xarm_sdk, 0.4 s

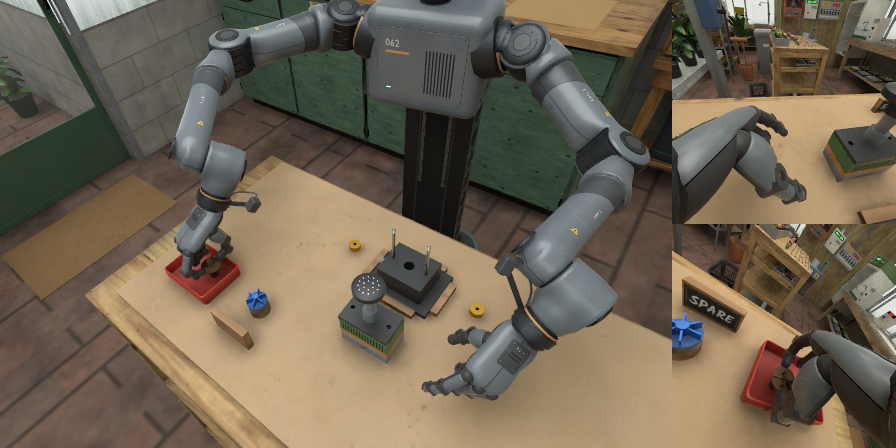R 712 -215 907, 1 0 -100, 94 -35 0, 20, tips 16 21 108, 26 70 109, 6 45 63, -14 43 57. L 715 283 930, -5 -61 -79, -100 0 7, 51, tips 17 0 124, 28 -92 125, 6 -44 75, -13 -41 66. Base. Camera 1035 326 1575, -58 -39 -72, -48 87 -8
right.set_servo_cartesian([712.4, -214.8, 906.6, 179.7, -0.3, 69.7])
right.set_gripper_position(173)
right.move_thumb(15.9, 21.3, 108.0)
right.move_index(26.1, 69.9, 109.3)
right.move_middle(5.6, 44.9, 63.1)
right.move_ring(-13.6, 43.1, 56.6)
left.set_servo_cartesian([714.6, 283.2, 930.2, 175.1, -37.3, -87.1])
left.set_gripper_position(456)
left.move_thumb(16.9, 0.0, 123.8)
left.move_index(27.7, -92.2, 125.0)
left.move_middle(5.6, -43.6, 74.8)
left.move_ring(-13.1, -40.6, 66.3)
base.move(0.0, 0.0, 0.0)

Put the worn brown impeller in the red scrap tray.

right.set_servo_cartesian([712.3, -215.4, 913.5, 179.8, -0.1, 69.7])
right.set_gripper_position(222)
right.move_thumb(16.1, 17.2, 107.9)
right.move_index(26.1, 73.7, 109.3)
right.move_ring(-13.5, 43.2, 56.6)
left.set_servo_cartesian([715.1, 283.2, 929.8, 175.0, -37.3, -87.1])
left.set_gripper_position(457)
left.move_thumb(17.1, 0.8, 123.7)
left.move_index(27.7, -91.6, 124.9)
left.move_middle(5.6, -43.8, 74.2)
left.move_ring(-13.3, -40.7, 66.2)
